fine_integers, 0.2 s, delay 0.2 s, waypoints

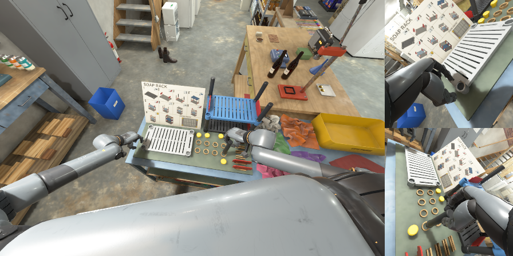R 380 -265 200, 0 0 -100, 89 46 0, 15, tips 17 29 123, 25 61 124, 6 61 124, -13 40 63. L 505 267 107, 0 0 -100, -78 62 0, 19, tips 16 -22 123, 26 -71 125, 6 -44 75, -13 -40 66. Base. Head -10 59. Camera 117 -12 856, 51 -9 -86, -17 -99 0
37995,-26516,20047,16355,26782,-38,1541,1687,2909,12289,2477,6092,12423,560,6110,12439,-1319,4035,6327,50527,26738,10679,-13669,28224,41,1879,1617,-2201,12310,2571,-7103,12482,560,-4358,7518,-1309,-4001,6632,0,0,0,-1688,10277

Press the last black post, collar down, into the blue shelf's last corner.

42517,-25226,27748,16447,26840,36,68,2159,6242,10852,2377,4290,11722,560,4396,11627,-1321,4038,5921,50516,26754,10682,-13668,28222,38,1897,1628,-2203,12312,2544,-7160,12481,560,-4361,7486,-1320,-3992,6631,1,0,-2,-1660,10262
